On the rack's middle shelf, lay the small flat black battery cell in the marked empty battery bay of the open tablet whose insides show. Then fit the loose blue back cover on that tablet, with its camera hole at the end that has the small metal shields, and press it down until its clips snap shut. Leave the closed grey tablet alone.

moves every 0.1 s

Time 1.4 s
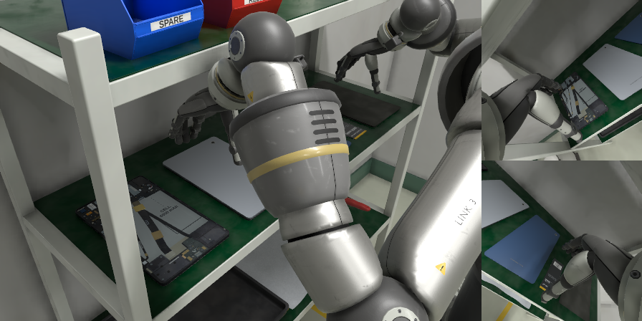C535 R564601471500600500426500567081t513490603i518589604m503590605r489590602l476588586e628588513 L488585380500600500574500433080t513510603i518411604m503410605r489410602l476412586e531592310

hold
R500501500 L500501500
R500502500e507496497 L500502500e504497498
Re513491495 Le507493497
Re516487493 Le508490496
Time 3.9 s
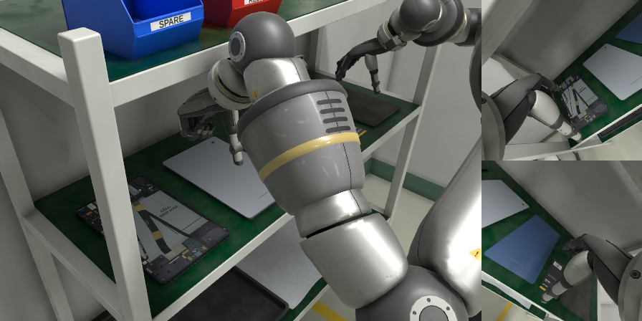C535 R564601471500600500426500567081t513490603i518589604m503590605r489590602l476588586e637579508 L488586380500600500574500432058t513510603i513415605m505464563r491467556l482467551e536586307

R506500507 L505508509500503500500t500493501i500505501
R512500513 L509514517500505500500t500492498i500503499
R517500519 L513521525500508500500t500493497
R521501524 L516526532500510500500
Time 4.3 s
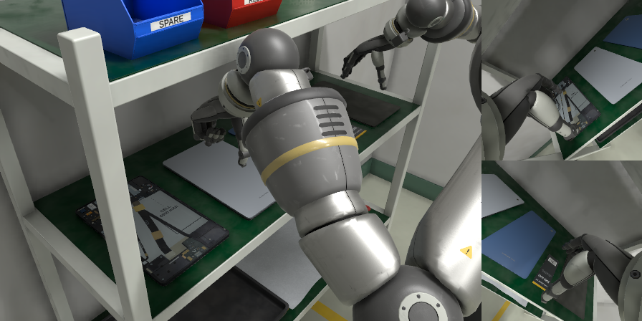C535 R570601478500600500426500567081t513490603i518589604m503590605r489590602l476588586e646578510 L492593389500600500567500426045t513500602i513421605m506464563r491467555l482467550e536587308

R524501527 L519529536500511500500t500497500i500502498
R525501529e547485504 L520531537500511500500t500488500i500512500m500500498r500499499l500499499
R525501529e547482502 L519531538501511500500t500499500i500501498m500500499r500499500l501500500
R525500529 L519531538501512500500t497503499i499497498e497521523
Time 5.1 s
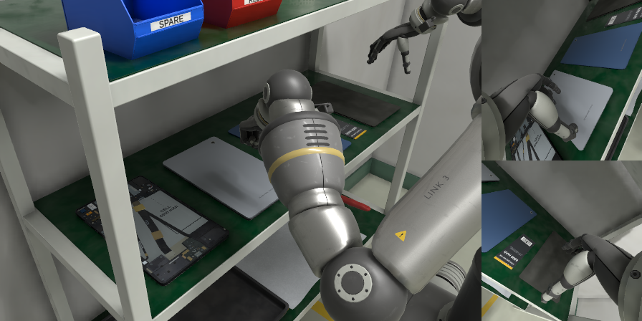C535 R592601503500600500426500567081t513490603i518589604m503590605r489590602l476588586e685563508 L511617422500600500534500406045t512500601i512421602m506464562r491466555l483467550e533600327

R520501523 L528509539501517500500
R514500516 L529506539500518500500
R509500510 L529504539500518500500
R504500505 L529504539500518500500
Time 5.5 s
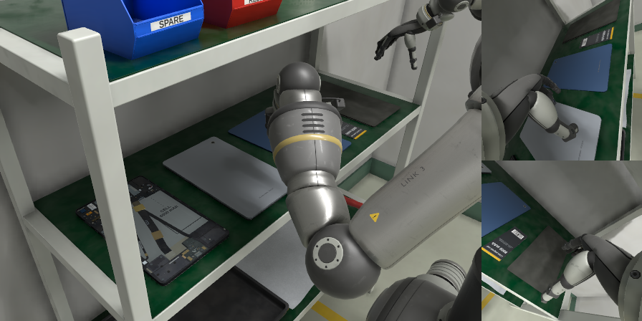C535 R598602510500600500426500567081t513490603i518589604m503590605r489590602l476588586e694558505 L524620440500600500507500400045t513500601i512421602m506464562r491466555l483467550e531606343

R501500502 L529504539500518500500
L529504539500518500500
L529504538500518500500
L529504538501518499500
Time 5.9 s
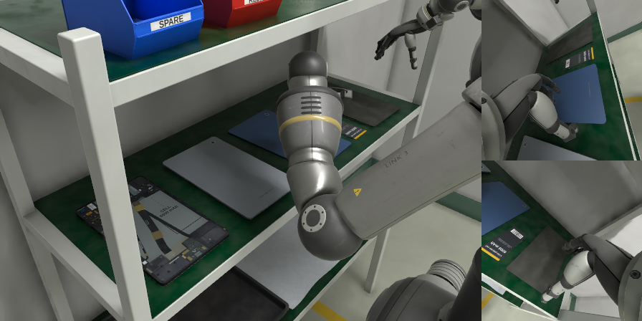C535 R598602510500600500426500567081t513490603i518589604m503590605r489590602l476588586e694558505 L537621457500600500479500402045t513500601i512421602m506464562r491466555l483467550e531608361

L530505539501518499500
L530505539500518500500
L529504539500519500500
L529504539500518500500
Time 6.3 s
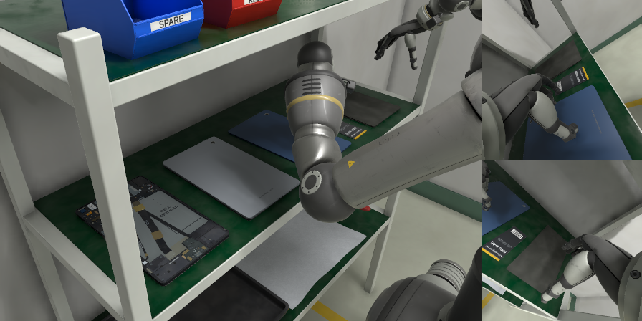C535 R598602510500600500426500567081t513490603i518589604m503590605r489590602l476588586e694558505 L550623474500600500452500412045t513500601i512421602m506464562r491466555l483467550e533607380

L529505538500517500500
L527507536501516500500
L524511533501513500500
L520514527500508500500
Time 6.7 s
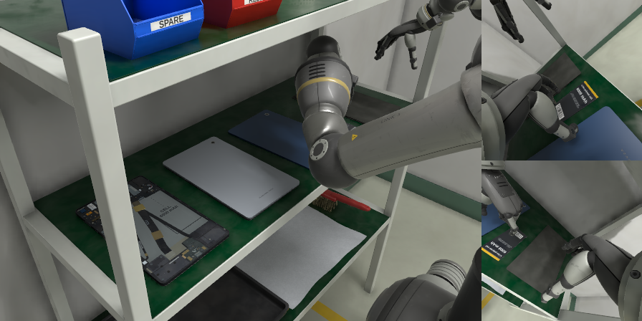C535 R598602510500600500426500567081t513490603i518589604m503590605r489590602l476588586e694558505 L562628489500600500434500425045t513500601i512421602m506464562r491466555l483467550e539604397

L515515521500504500500
L509513514
L506509508
L503504504
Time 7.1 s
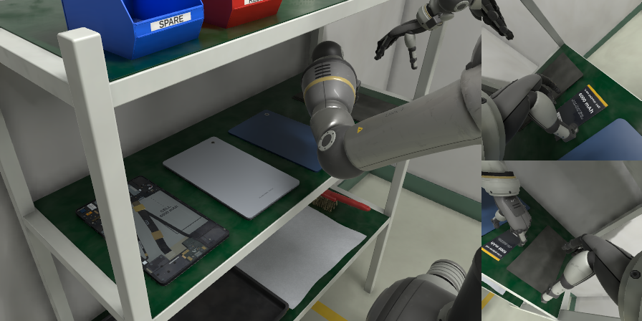C535 R598602510500600500426500567081t513490603i518589604m503590605r489590602l476588586e694558505 L566633495500600500433500426045t513500601i512421602m506464562r491466555l483467550e543603403

hold
hold
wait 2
L500504500
L499508500
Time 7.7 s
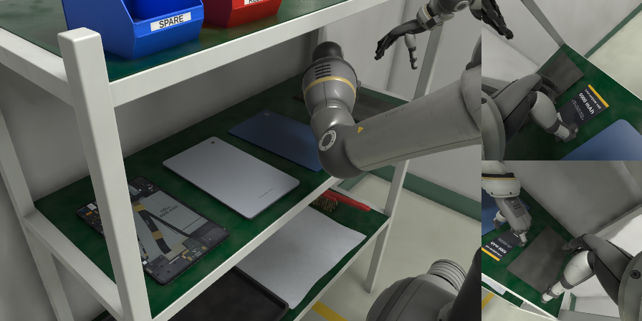C535 R598602510500600500426500567081t513490603i518589604m503590605r489590602l476588586e694558505 L566633495500600500433500426045t513500601i512421602m506464562r491466555l483467550e544603403

L499512499
L499514499
L499514500
L500512501
